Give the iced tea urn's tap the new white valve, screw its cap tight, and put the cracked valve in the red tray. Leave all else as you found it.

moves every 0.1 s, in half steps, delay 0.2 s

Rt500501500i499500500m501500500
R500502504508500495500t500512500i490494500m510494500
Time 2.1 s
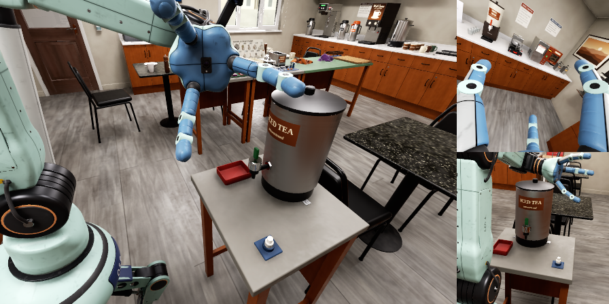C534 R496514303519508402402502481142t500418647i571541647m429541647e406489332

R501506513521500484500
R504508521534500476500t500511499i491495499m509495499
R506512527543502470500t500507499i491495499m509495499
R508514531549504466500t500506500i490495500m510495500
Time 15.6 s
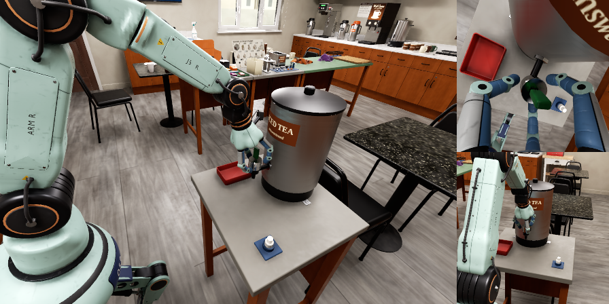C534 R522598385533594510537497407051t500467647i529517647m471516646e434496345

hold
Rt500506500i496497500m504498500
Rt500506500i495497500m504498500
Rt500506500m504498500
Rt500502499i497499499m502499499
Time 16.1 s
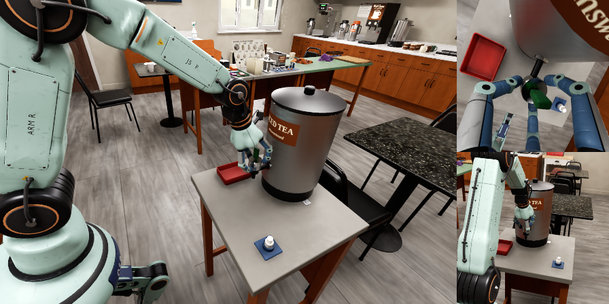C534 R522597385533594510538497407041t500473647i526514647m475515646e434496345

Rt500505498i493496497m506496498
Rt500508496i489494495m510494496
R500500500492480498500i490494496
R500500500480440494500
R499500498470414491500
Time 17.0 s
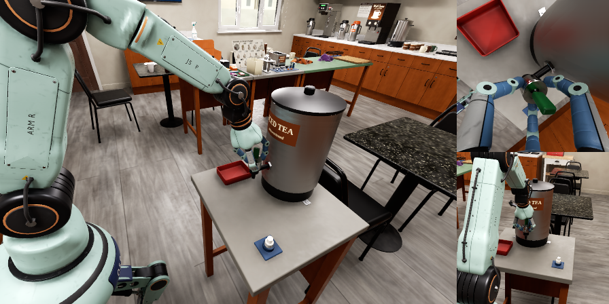C534 R522597385532594511588474460038t500475646i523515647m476513646e434496345

R502502499464402488500
R504502500464404488500
R504502500466406488500t500506498i493491496
R504502500465404487500
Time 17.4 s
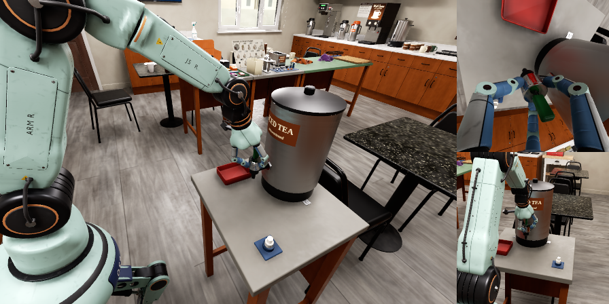C534 R522597385532594511590466527037t500475646i523515646m476514646e434496345

R503502501465404487500
R503500501465404487500i493494498
R503500501464404488500
R503498501464402488500t500507498i494496498
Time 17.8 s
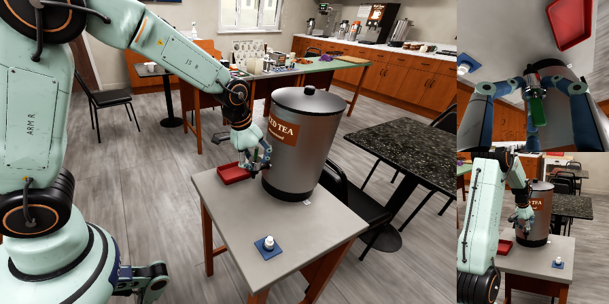C534 R522597385532594511545475585037t500474646i523512645m475514647e434496345

R501498502465402487500
R500498500465404487500
R500500500465404487500t500506498i494497499m510498496
R500500500465404487500t500505499i496498500m509499497
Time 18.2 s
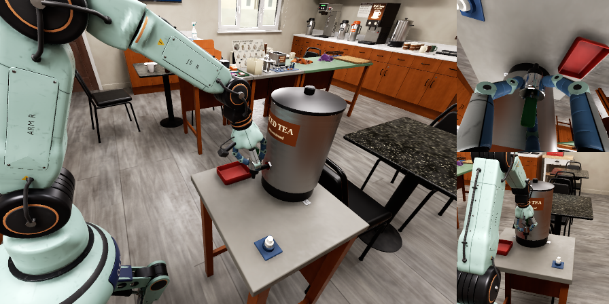C534 R522597385532594511474498596037t500474646i523512645m475513647e434496345

R500500500464404488500
R500502500464404488500t500507498i495496499
R500502500464402488500t500506498i496496499m507499498
R500500500465402487500t500507497m506498498
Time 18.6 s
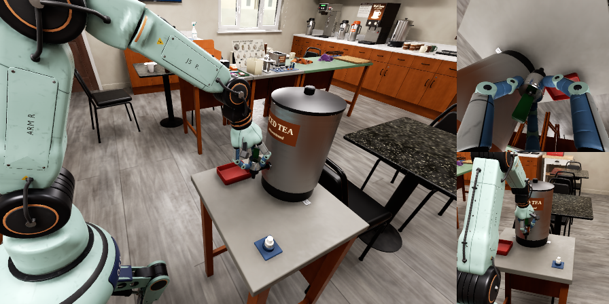C534 R522597385532594510414524545038t500473647i524513646m477513646e434496345

R500500500466404488500i495496499m506497498
R500498500473426491500m505496498
R500498500487464494500
Ri495496498
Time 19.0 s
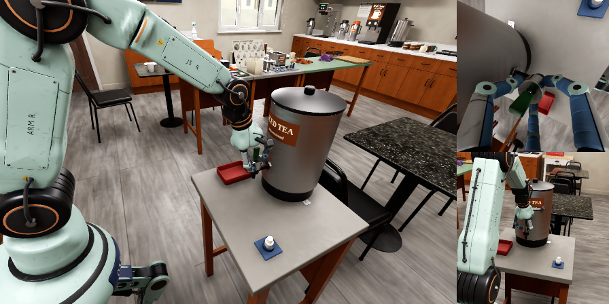C534 R522597385532594511408533481038t500472647i524513646m478514645e434496345

R500498500499500498500m503496499
Rt500508497m504495499
Rt500509496i494495497m505494498
Rt500505498i497497498m503497499
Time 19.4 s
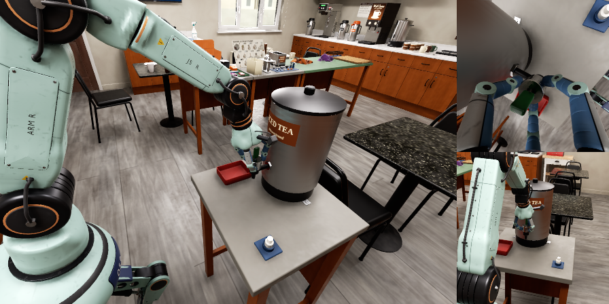C534 R522597385532594511410534472038t500472647i523513646m477514645e434496345

Rt500499500i500500501m501500500
Rt500498500i502501500m498501500
Rt500496500i504502500m496502500
Rt500494500i505503500m494503501
Rt500496500i504503500m494503501
Rm498501501
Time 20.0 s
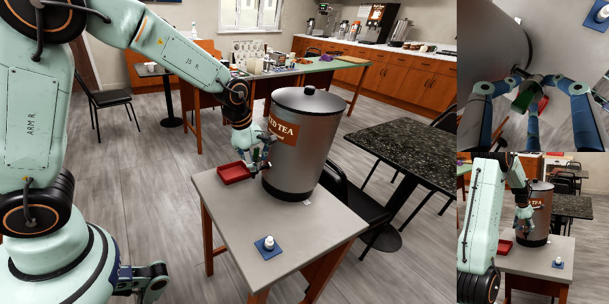C534 R522597385533594511410534472044t500469647i526514647m475515645e434496345

Rm499500501
R500500500508522502500
R500500500521560508500
R500500500531586511500
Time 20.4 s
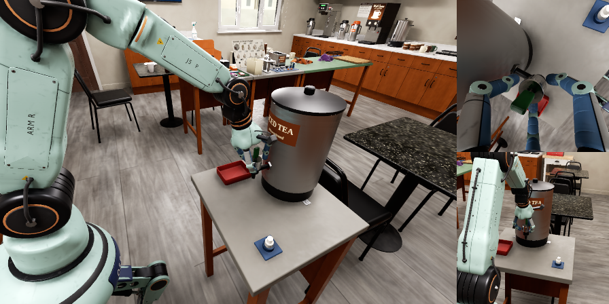C534 R522597385533594511410534474052t500466647i529517647m471517647e434496345

R500502500535594511500
R500502500535596511500
R499500498534594512500
R500500500534594512500
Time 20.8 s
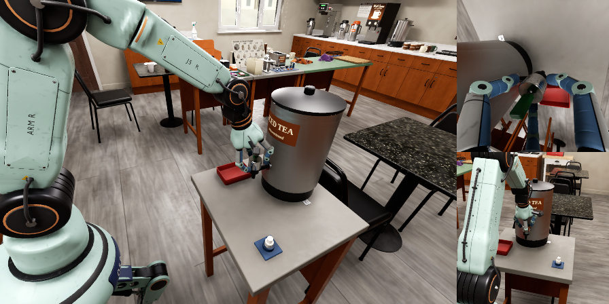C534 R522597385533594511412526540052t500466647i529517647m471517647e434496345

R500500500535596511500
R500500500535598511500
R500500500535596511500
R500500500535596511500
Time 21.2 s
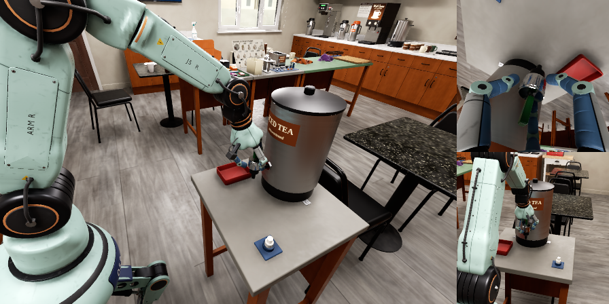C534 R522597385533594511469500595052t500466647i529517647m471517647e434496344

R500500500534596512500
R500500500534594512500
R500500500535596511500
R500500500535596511500
